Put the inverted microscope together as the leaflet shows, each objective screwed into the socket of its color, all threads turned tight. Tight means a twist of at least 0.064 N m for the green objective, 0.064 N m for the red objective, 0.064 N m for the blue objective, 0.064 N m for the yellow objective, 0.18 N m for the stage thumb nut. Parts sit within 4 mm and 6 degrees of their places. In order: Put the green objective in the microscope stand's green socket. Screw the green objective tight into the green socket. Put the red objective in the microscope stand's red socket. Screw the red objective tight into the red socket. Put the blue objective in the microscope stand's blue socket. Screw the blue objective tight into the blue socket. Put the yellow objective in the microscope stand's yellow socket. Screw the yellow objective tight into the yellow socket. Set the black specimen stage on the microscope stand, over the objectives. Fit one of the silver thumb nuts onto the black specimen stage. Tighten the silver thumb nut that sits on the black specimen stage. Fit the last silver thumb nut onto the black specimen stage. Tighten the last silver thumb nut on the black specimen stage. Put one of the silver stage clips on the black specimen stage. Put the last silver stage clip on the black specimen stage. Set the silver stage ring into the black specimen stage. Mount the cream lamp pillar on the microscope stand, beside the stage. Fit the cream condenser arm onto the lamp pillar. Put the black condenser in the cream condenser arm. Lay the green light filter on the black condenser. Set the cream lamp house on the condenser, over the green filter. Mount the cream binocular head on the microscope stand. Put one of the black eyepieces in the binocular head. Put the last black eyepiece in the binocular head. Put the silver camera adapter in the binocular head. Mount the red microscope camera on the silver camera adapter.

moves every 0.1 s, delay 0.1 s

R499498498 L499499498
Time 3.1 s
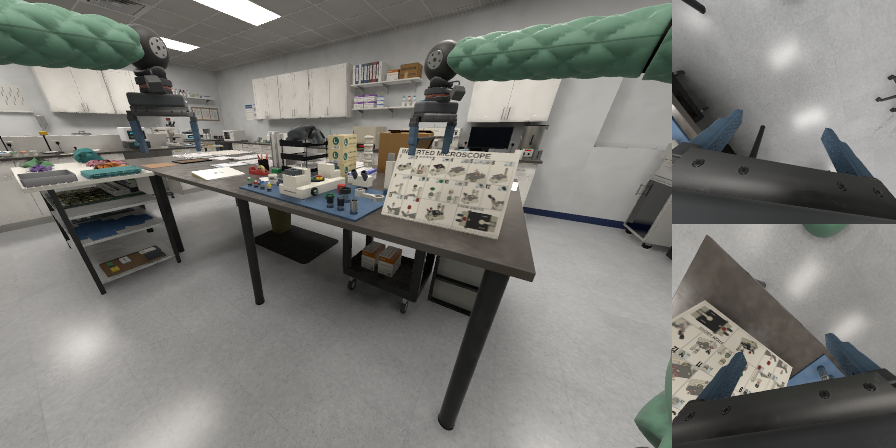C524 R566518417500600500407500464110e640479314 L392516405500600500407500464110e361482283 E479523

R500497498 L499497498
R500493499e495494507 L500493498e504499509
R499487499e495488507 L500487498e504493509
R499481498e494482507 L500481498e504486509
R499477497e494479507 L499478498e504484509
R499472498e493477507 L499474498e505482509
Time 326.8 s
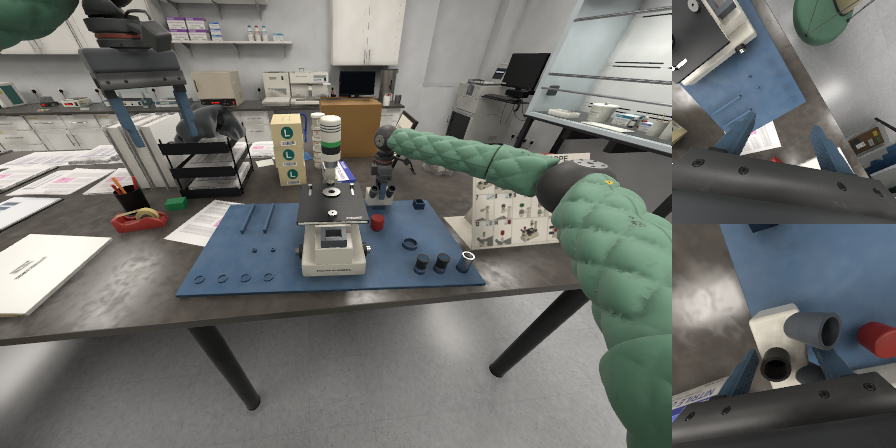C537 R544614450500600500504500400074e623554350 L423532355500600500433500426076e324520291 E499536

R501500499500500500460
R501499499501500500460
R501498499501500500490
R501495499500500500490
R501490499500500500490
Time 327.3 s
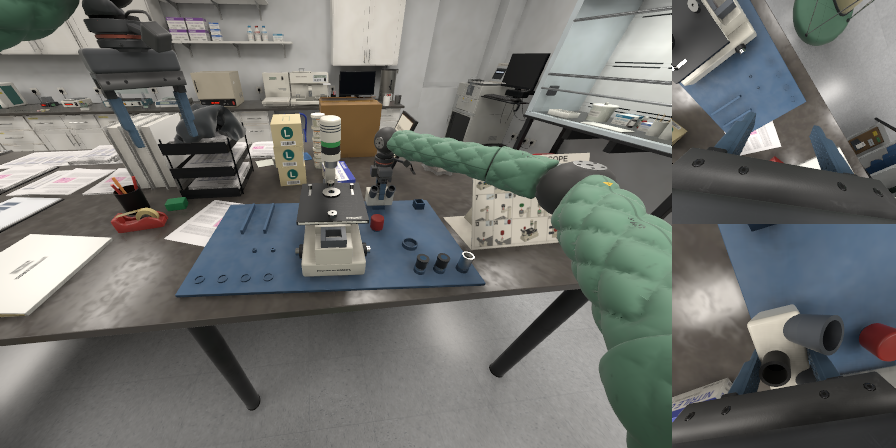C537 R545614450500600500504500400056e623555350 L423532355500600500433500426076e324520291 E499536

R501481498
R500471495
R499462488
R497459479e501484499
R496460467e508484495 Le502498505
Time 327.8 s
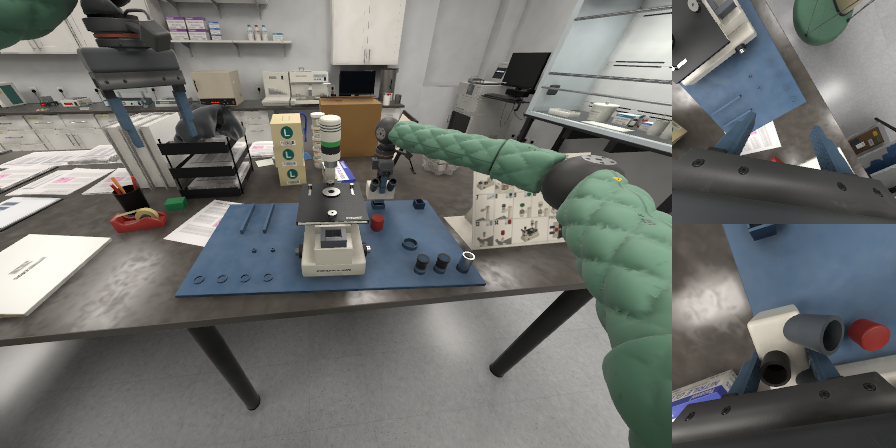C537 R544603447500600500504500400056e626549348 L423532355500600500433500426076e323520290 E499536

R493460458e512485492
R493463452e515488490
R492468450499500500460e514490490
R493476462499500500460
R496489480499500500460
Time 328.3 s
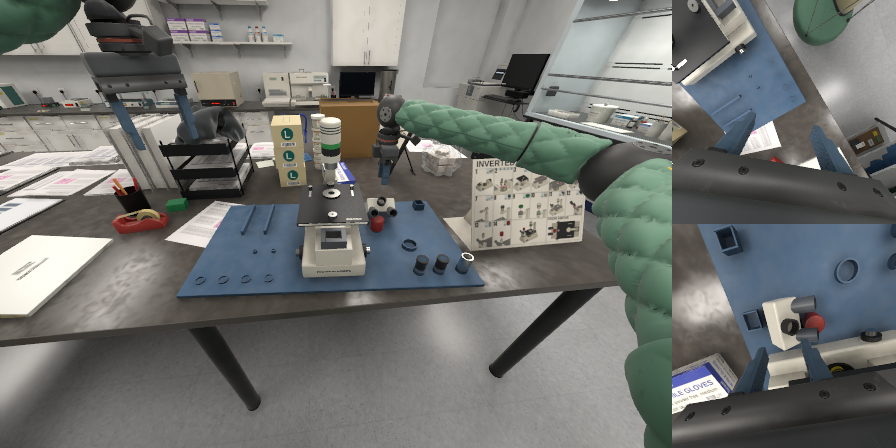C537 R540585425500600501504501400046e636542342 L423533355500600500433500426076e323521291 E499536

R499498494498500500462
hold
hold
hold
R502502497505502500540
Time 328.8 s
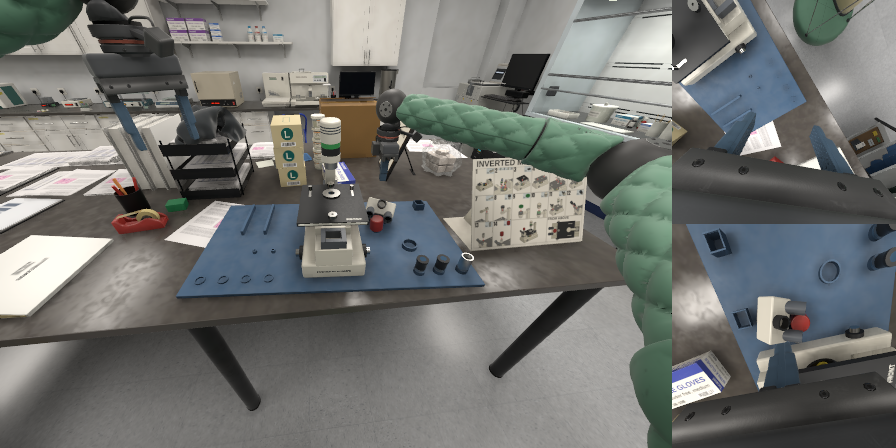C537 R539584422500600500504500400000e636541341 L423533355500600500433500426076e323520291 E499536

R502508496511505499540
R503518494521510499540
R504526493530515500540
R505529492535516502500 L502499499
R505527491536516504500e521515484
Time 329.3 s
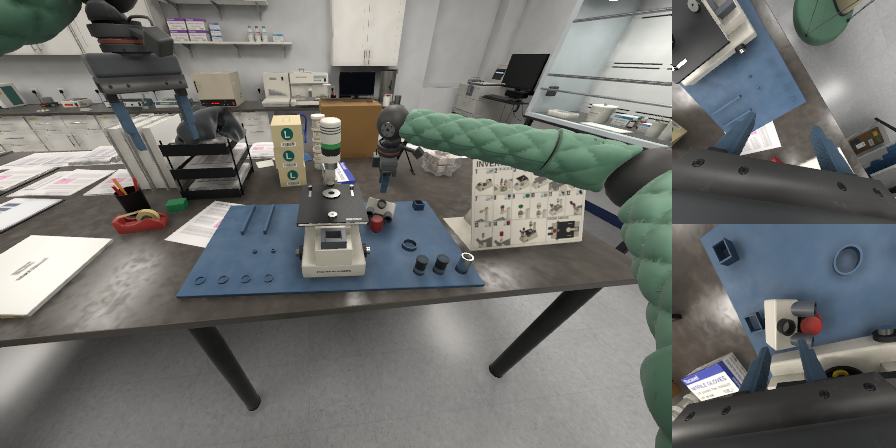C537 R540591421504596528490528405046e644545336 L423533355500600500433500426076e323520291 E499536

R504522491530512505500e513512489
R502513493522508504500e508514494
R501507496512504502500e502511499
R501502499504501501500
hold
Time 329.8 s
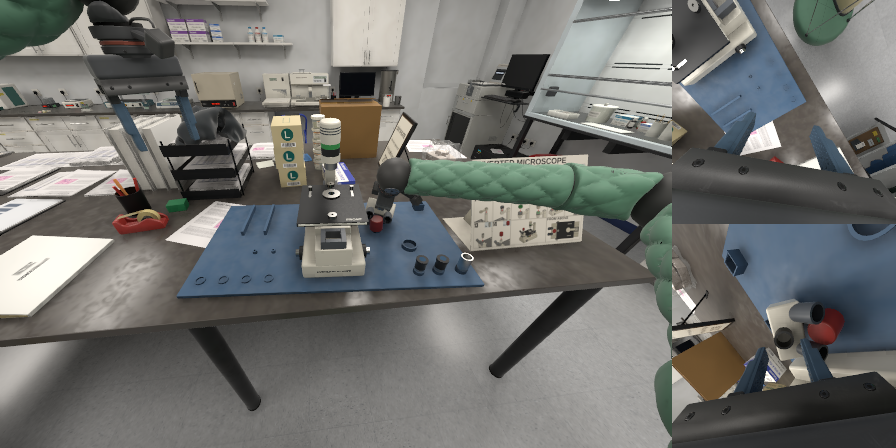C537 R541602418508573567470566431046e652551330 L423533356500600500433500426076e323521291 E499536

hold
R501500500
R501503502
R502507506
R502510509
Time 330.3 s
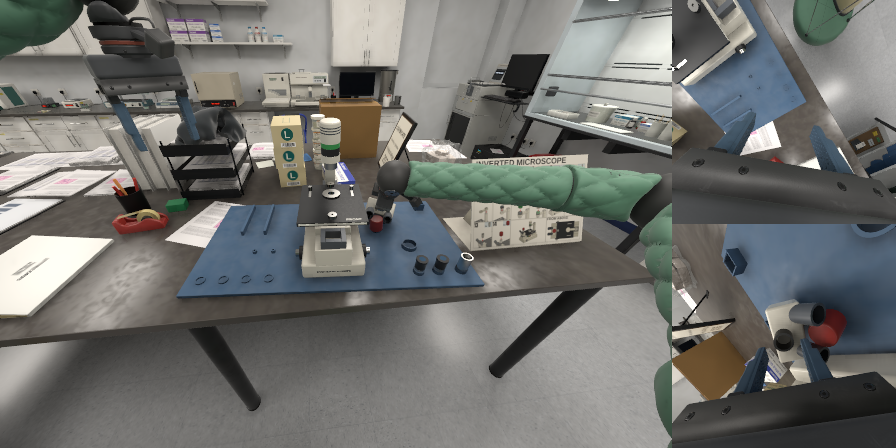C537 R541604419508573567470566431046e652552330 L423533356500600500433500426076e323521291 E499536

R502511511
R502511511
R502509509
R502506505
hold
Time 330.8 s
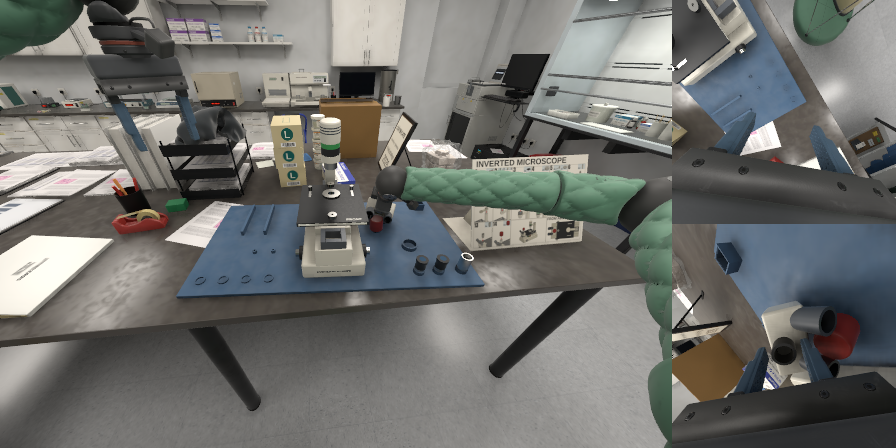C537 R542609424508574567470566431046e650555331 L423533356500600500433500426076e323521291 E499536

R501499500
R500498499500500500460
R500499499500500500460
R501499499500500500460
R501499499500500500468
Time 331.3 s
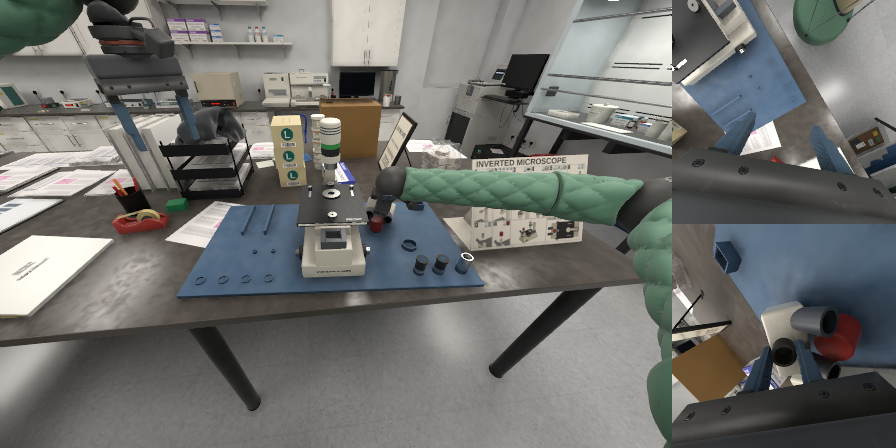C537 R542610425508573567470566431032e650555332 L423533356500600500433500426076e323521291 E499536

hold
R501497499
R501494499
R501488500
R501481500
R501477499e498491502 Le502502505
R502476498e497491502
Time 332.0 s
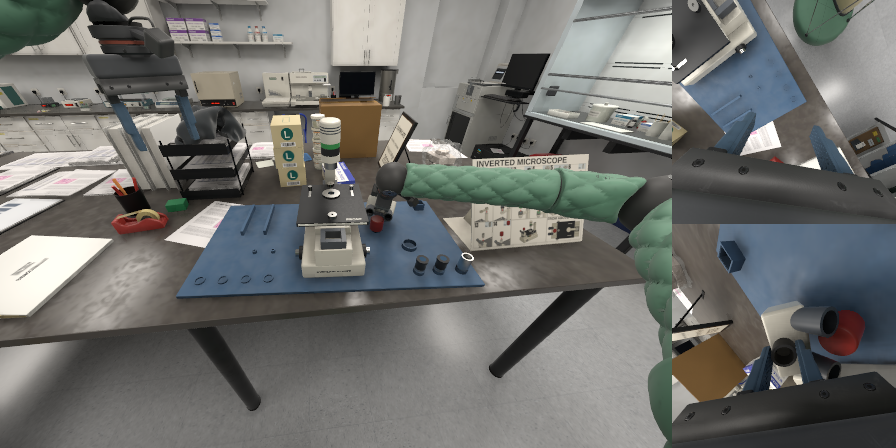C537 R542605425508574567470566431032e650552331 L423533355500600500433500426076e323521291 E499536

R502480499502500500500e497494502
R501486499
R501494499
R501495499
hold
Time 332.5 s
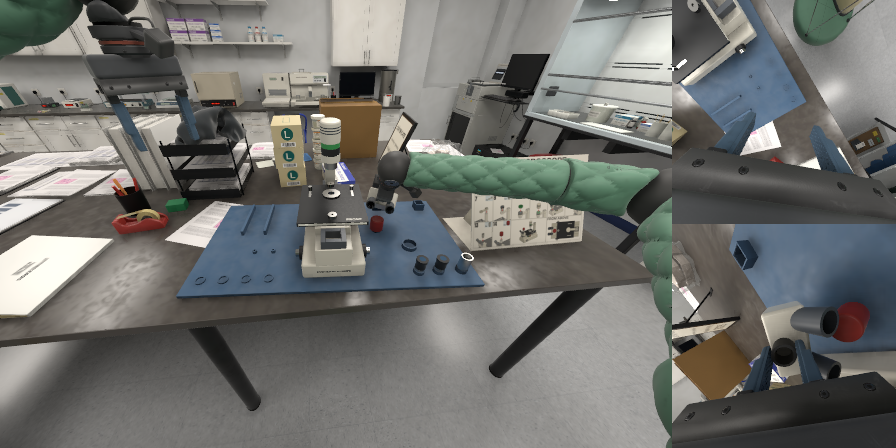C537 R542599425508574567470566431032e651550331 L423533355500600500433500426076e323521291 E499536

hold
hold
hold
R501493499
R501488498
R501481494500500500500
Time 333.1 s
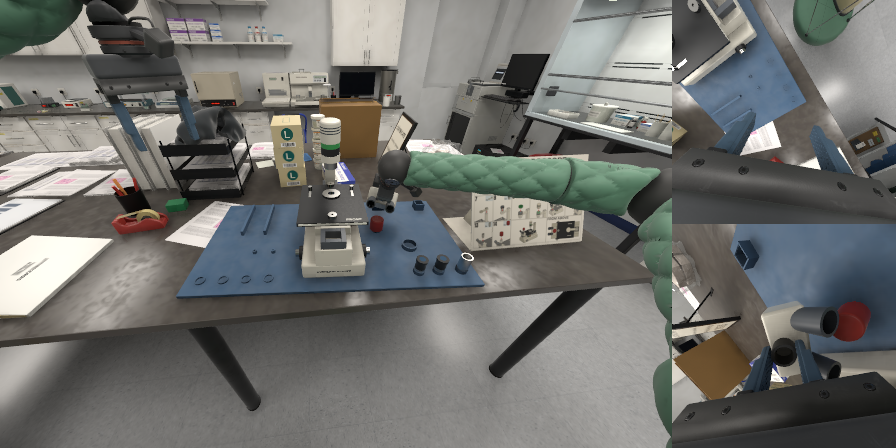C537 R542598425508574567470566431032e651550331 L423533355500600500433500426076e323521291 E499536

R500475488499499499500
R501470477496498499500
R502470467493497499500e504484494
R503471459491497498500e506482492
R502472453490496498500e507485491
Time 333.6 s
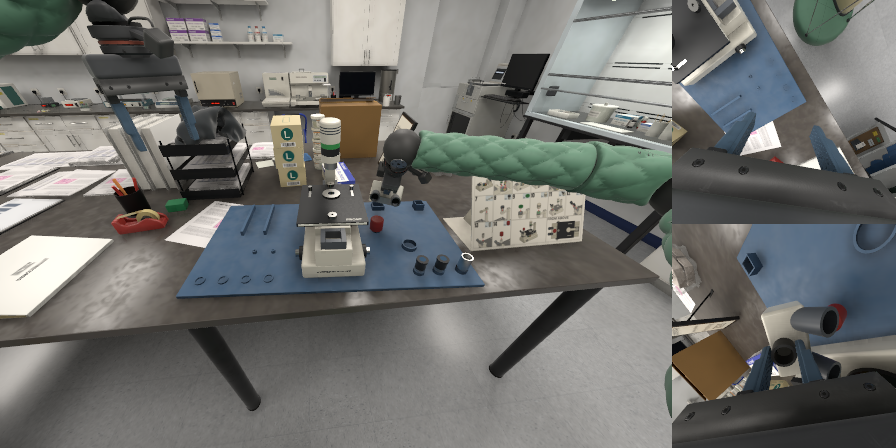C537 R543585412507580559475559423032e654541327 L423533355500600500433500426076e323521291 E499536

R502473449489495498500e506487491
R500474451489495499500e505487492
R493474455489494499500e497487499
R485473460488494499500e491486506
R473475467488494499500e479485517
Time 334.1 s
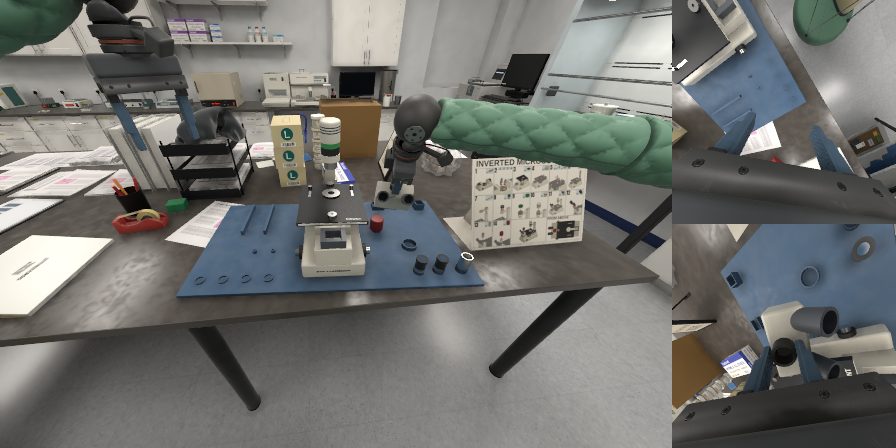C537 R540572388505591540484541410032e655533323 L423533356500600500433500426076e323521291 E499536

R463477472488494499500e469484525
R456484476488494499500e464487529
R452488477488494500500e460490531
R451495476488494500500e457495532
R452500476488494500500e457500531
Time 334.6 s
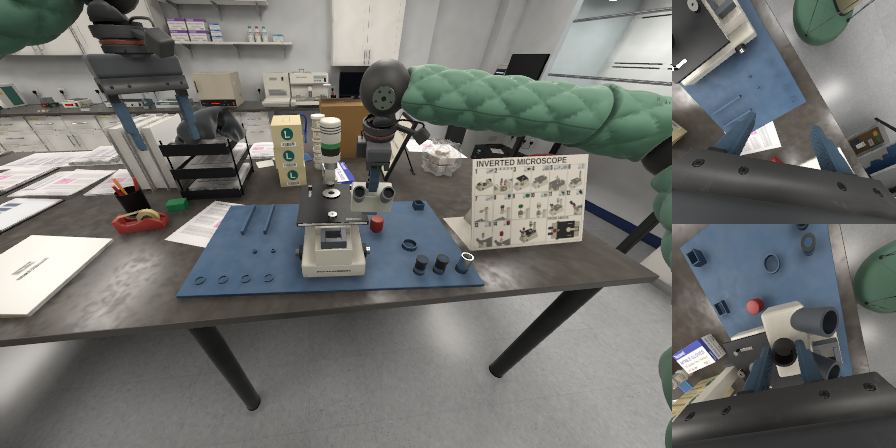C537 R520566376503598521494521402032e642527334 L423533356500600500433500426076e323521291 E499536

R455505476488493501500e459505528
R461507480489494501500e466506523
R471507485492496501500e472507518
R480504489495498501500e480507513
R491501494497499501500e489508508
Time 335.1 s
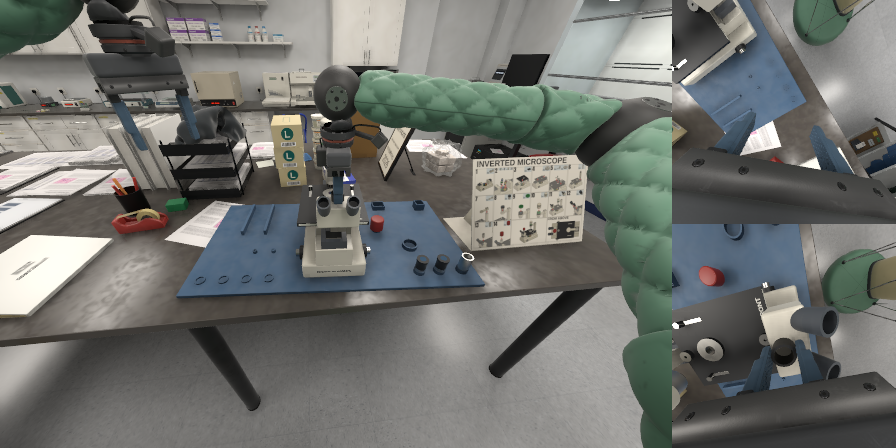C537 R499570366500600502503502400032e623527347 L423533355500600500433500426076e324520291 E499536

Re493506505
hold
hold
hold
R500498499499499500500
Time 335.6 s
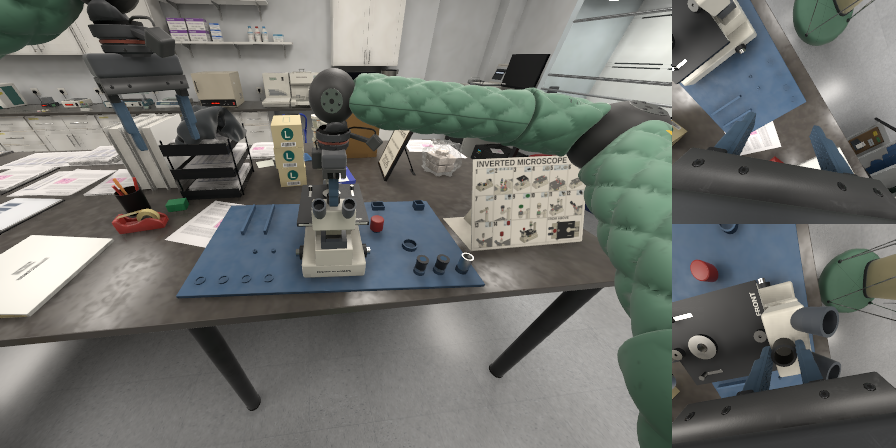C537 R498570366500600501504501400032e622528348 L423533355500600500433500426076e324520291 E499536

R501500499
R501501499499500500500
R501503499
R501504498499500500500
R501506498
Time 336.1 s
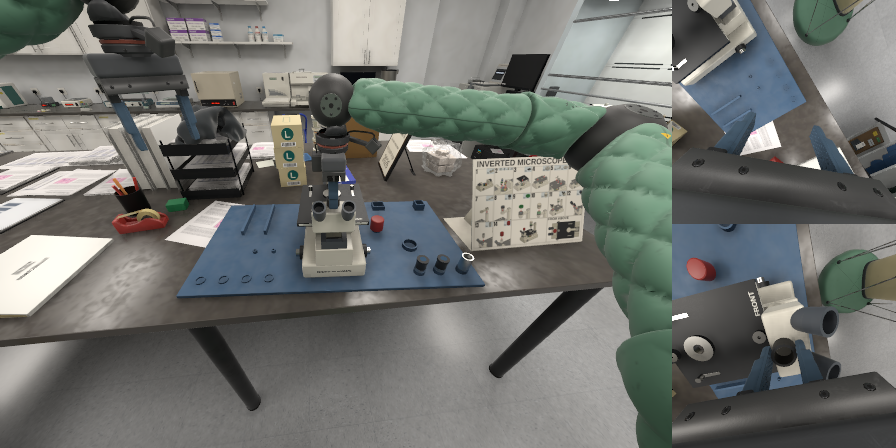C537 R498573366500600499504499400032e622529348 L423533355500600500433500426076e324520291 E499536

R501507499e499505502
R501508498
R501507498
R501505499
R501502499
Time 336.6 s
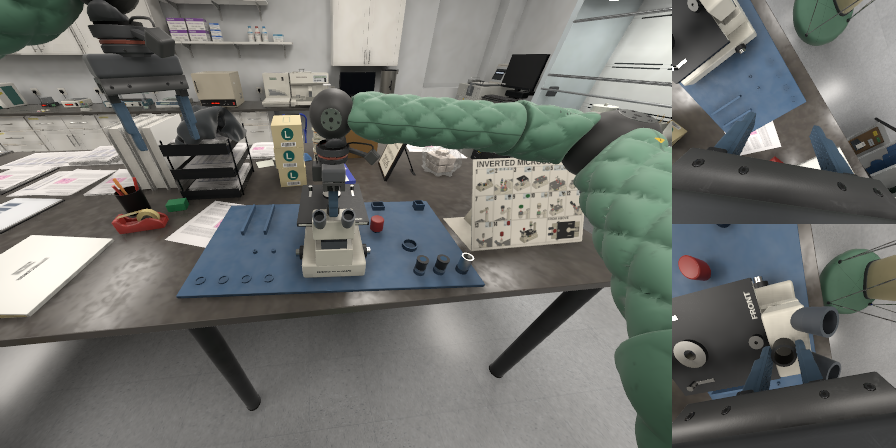C537 R498579366500600499504499400032e622532348 L423533355500600500433500426076e324521291 E499536

hold
R501498498
hold
hold
R501500499499500500514
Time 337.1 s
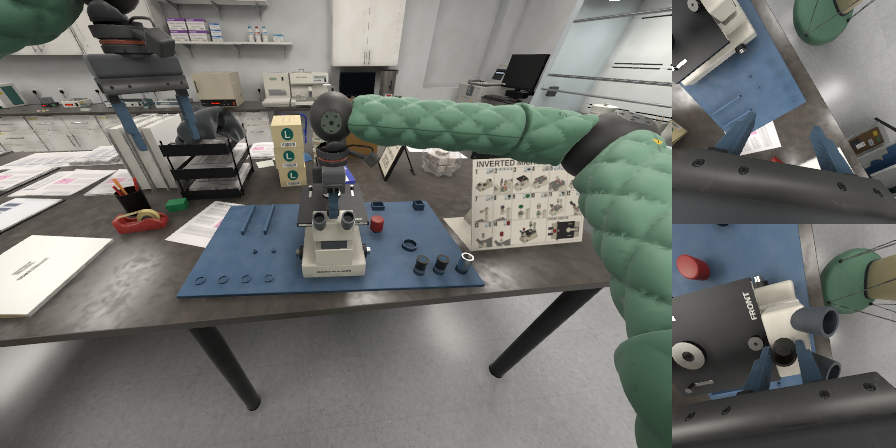C537 R498579366500600500504500400032e622532349 L423533355500600500433500426076e324521291 E499536

hold
hold
hold
R501498499500500500500
R502495498
R502490498
